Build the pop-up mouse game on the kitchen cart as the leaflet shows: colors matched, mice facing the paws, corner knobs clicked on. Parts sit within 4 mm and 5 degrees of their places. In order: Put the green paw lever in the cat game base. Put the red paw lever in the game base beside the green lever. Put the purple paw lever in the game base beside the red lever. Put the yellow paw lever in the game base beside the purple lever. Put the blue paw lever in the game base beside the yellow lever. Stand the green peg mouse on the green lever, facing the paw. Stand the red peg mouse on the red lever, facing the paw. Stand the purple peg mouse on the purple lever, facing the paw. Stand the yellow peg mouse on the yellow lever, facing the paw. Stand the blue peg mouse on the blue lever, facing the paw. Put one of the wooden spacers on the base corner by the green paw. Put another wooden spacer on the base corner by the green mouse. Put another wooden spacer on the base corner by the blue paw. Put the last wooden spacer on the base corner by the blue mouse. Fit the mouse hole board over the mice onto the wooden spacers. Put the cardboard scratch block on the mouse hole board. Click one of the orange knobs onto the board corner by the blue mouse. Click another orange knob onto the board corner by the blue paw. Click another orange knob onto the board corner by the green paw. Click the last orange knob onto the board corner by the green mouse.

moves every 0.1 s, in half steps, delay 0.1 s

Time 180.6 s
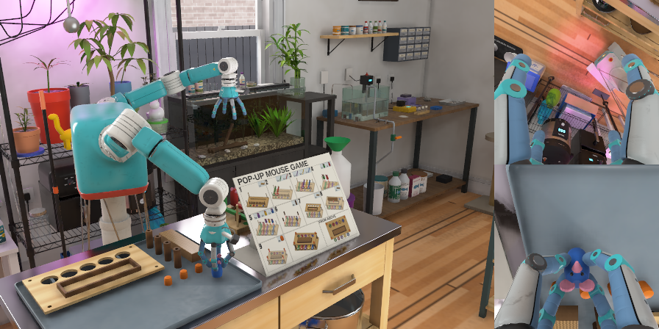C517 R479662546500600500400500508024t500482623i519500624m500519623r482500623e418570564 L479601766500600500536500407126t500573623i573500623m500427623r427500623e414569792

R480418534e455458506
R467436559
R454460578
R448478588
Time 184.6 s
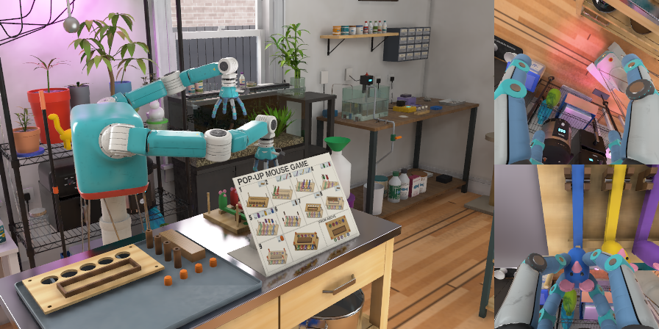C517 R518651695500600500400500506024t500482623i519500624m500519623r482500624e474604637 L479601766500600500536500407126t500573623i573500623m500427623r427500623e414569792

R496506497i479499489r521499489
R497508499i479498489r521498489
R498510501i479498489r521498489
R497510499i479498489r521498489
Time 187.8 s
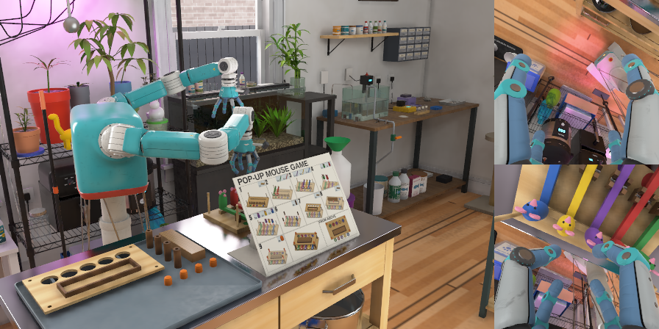C517 R497640684500600500408500461053t500467623i534500623m500534623r466500623e473600617 L479601766500600500536500407126t500573623i573500623m500427623r427500623e414569792

hold
B500500501
B500500508
B500500521
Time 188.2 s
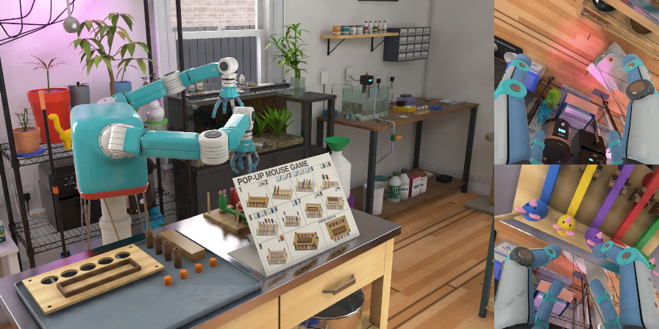C517 R497641685500600500408500461053t500467623i534500623m500534623r466500623e473600618 L479601766500600500536500407126t500573623i573500623m500427623r427500623e414569792

R496498502 L496496502 B500500537
B500501550
B500503559
R501498502 L501500502 B500505565
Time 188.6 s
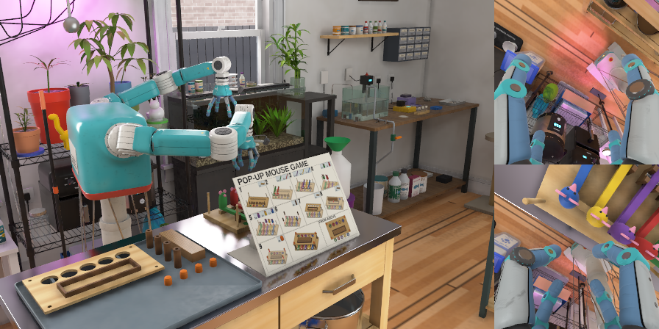C517 R498640703500600500414500448053t500467623i534500623m500534623r466500623e484600633 L468601781500600500549500413126t500573623i573500623m500427623r427500623e401569797

B500507569
L496498501 B500510568
B500513562
R500498500 B500516554
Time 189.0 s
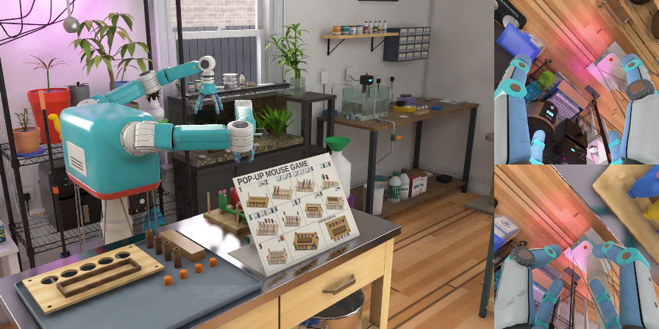C517 R495640727500600500426500433053t500467623i534500623m500534623r466500623e494600652 L451601798500600500565500424126t500573623i573500623m500427623r427500623e385569801

B500518545
L500496498 B500520532
B500522519
R498496494 B502523509
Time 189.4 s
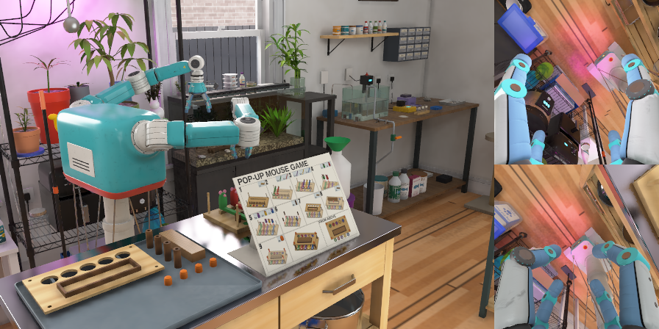C517 R492641742500600500434500425053t500467623i534500623m500534623r466500623e500600671 L440602807500600500573500432126t500573623i573500623m500427623r427500623e370569802

L500494494 B509523504
B521524496
R504500506 B533523480
B543522474
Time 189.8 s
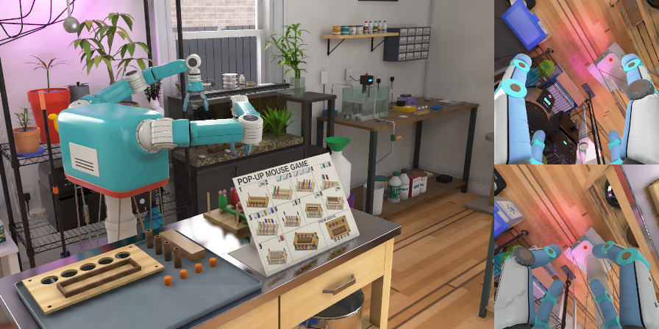C517 R495640752500600500437500422053t500467623i534500623m500534623r466500623e506600682 L440601815501600500576500435126t500573623i573500623m500427623r427500623e371569807

R504500498 B552521471
L498498498 B560519468
B565518465
B567516463
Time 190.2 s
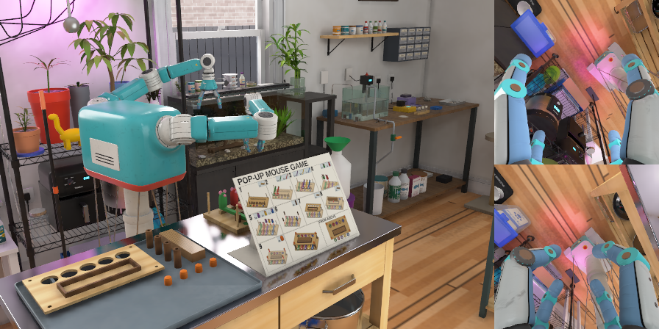C517 R511641769500600500437500423053t500467623i534500623m500534623r466500623e521600698 L457602833500600500575500434126t500573623i573500623m500427623r427500623e388569825

R500498496 B568514463
R498496496 B566513464
B561511465
B554510465
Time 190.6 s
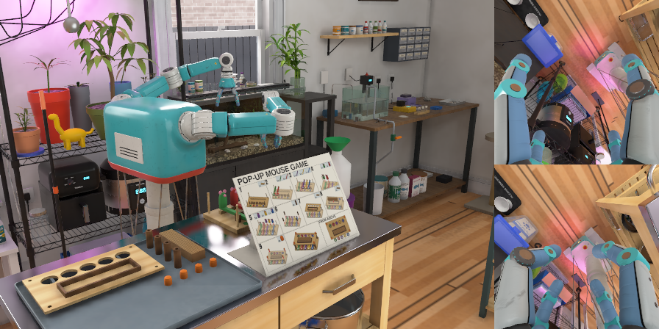C517 R530641786500600500435500424053t500467623i534500623m500534623r466500623e538600715 L478602852500600500574500432126t500573623i573500623m500427623r427500623e408569846

B546509466
B535508469
B524508470
hold
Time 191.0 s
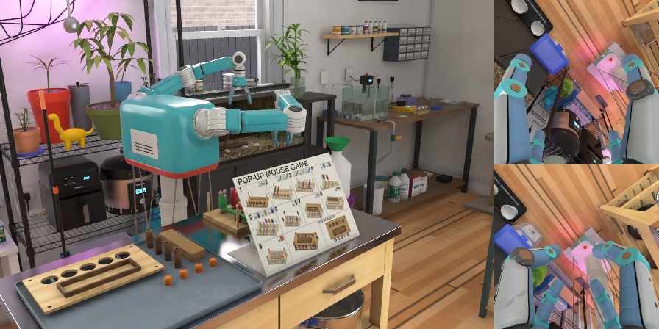C517 R542641794500600500433499426053t500467623i534500623m500534623r466500623e548600723 L491602861500600500572500430126t500573623i573500623m500427623r427500623e421569857

B503507475
B499505482
B496504477
B494503468
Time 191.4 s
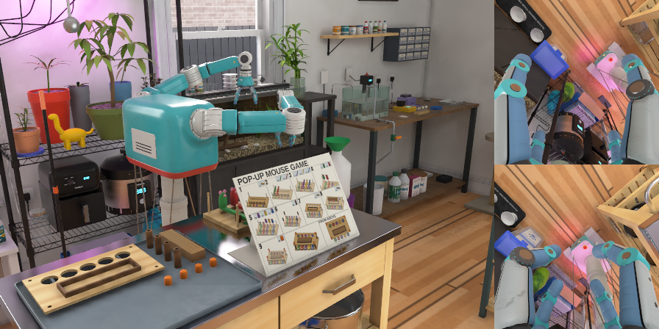C517 R544640784500600500427500432053t500467623i534500623m500534623r466500623e544600713 L499601855500600500566500425126t500573623i573500623m500427623r427500623e429569856

L501496496 B493502462
R499496496 B491501453
B489499445
R499498498 L499498498 B488497438
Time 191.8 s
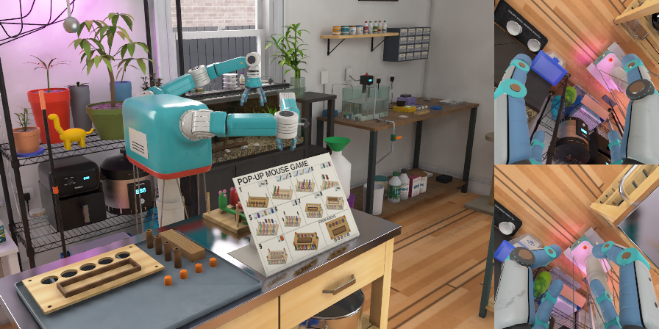C517 R543640764500600500418500443053t500467623i534500623m500534623r466500623e534600693 L509601840500600500555500416126t500573623i573500623m500427623r427500623e440569852

R499498498 B488495429
R499498498500502500500 B487493421
R499498498 L498498496 B487491417
B487489411
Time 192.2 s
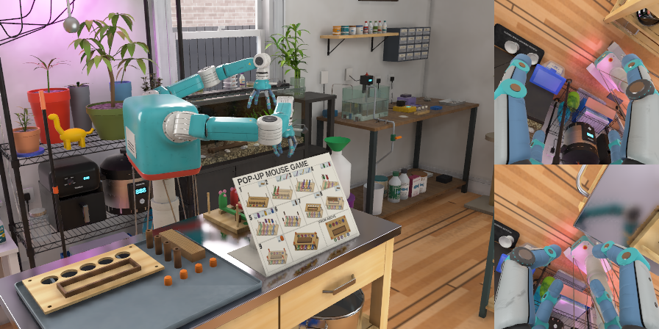C517 R538641737500600500408500461053t500467623i534500623m500534623r466500623e515600670 L519601818500600500537500407126t500573623i573500623m500427623r427500623e454569843

B487487407
R499498498 L502498499 B487484404
B488482403
B490480406
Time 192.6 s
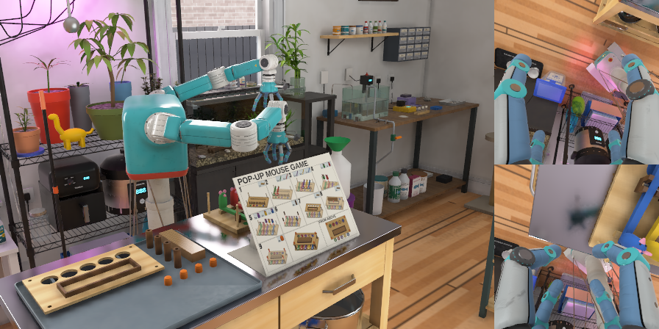C517 R527641710500600500402500480053t500467623i534500623m500534623r466500623e491600649 L525601793500600500518500402126t500573623i573500623m500427623r427500623e467569831

B492477411
B494475420
B495473433
B496471447
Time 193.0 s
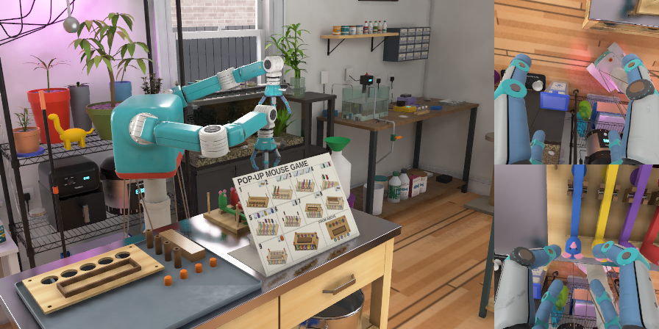C517 R515641687500600500400500499053t500467623i534500623m500534623r466500623e467600635 L529601770500600500499500400126t500573623i573500623m500427623r427500623e478569818

R500496503 B497469459
L498496503 B499468472
R502498501
L499498502
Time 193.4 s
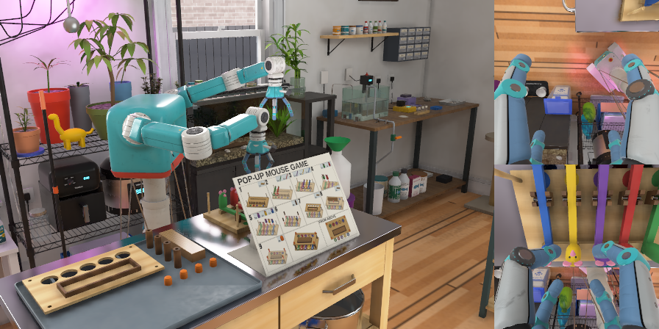C517 R509641678500600500400500508053t500467623i534500623m500534623r466500623e457600630 L530601759500600500490500401126t500573623i573500623m500427623r427500623e484569812

R498496503500498500500
hold
R497496501
hold
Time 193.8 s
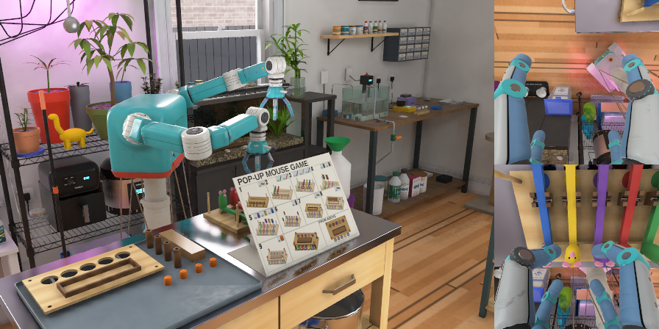C517 R510640679500600500400500506053t500467623i534500623m500534623r466500623e458600630 L530601760500600500491500400126t500573623i573500623m500427623r427500623e483569812

hold
R497498500
hold
hold
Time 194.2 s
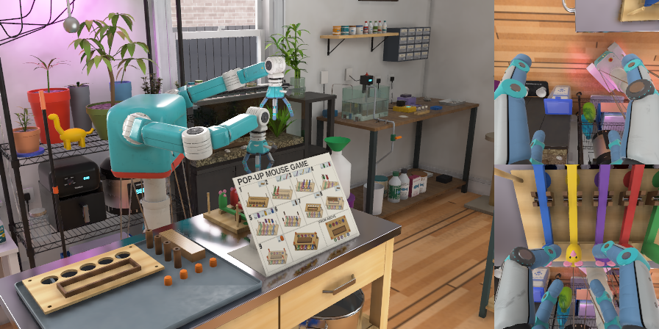C517 R510641680500600500400500506053t500467623i534500623m500534623r466500623e458600631 L530601761500600500491500400126t500573623i573500623m500427623r427500623e483569813

B500500500 E502498
R497496500 E513490
E526481
E529478
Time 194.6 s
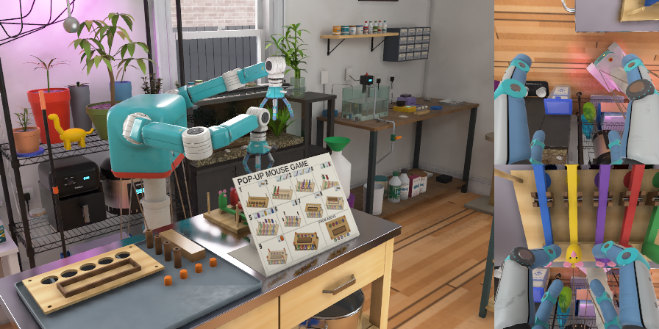C517 R510641680500600500400500506053t500467623i534500623m500534623r466500623e458600631 L530601761500600500491500400126t500573623i573500623m500427623r427500623e483569812

hold
hold
hold
hold
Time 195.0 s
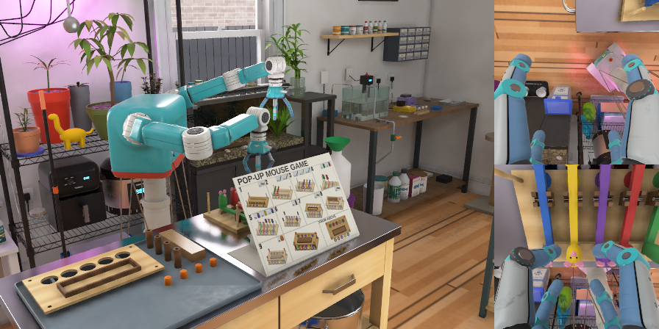C517 R510641680500600500400500506053t500467623i534500623m500534623r466500623e458600631 L530601761500600500491500400126t500573623i573500623m500427623r427500623e483569812

hold
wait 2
R479498481
R457500462
R439502446
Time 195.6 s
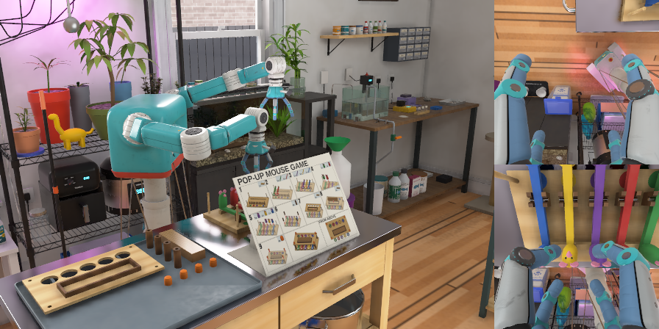C517 R506641676500600500400500506053t500467623i534500623m500534623r466500623e454600626 L530602761500600500491500400126t500573623i573500623m500427623r427500623e483569813

R429502435
R426502432
R426504432
R425504431
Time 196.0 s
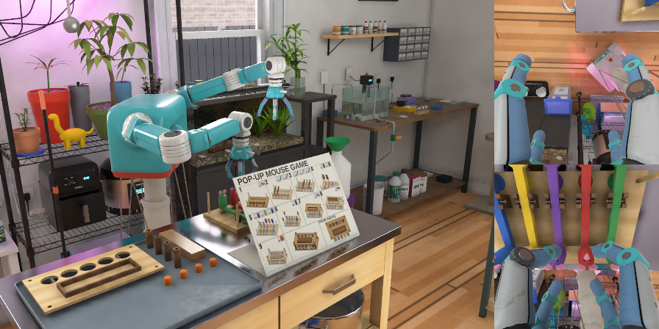C517 R490642661500600500400500506053t500467623i534500623m500534623r466500623e437598612 L530601761500600500491500400126t500573623i573500623m500427623r427500623e483569812

R424502432
R424502432
R426502432
R425502431
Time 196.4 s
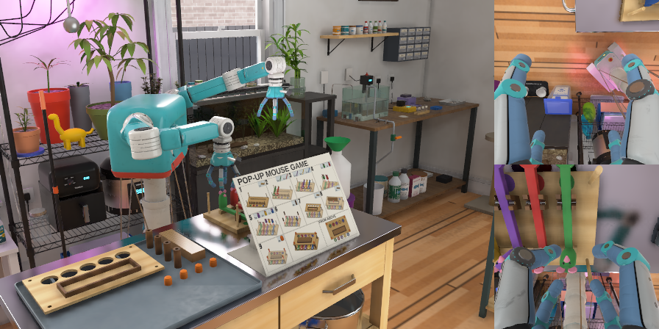C517 R474643646500600500400500506053t500467623i534500623m500534623r466500623e415590604 L530601761500600500491500400126t500573623i573500623m500427623r427500623e483569812

R425504431
R426504432500498500500
R426506432
R426508432
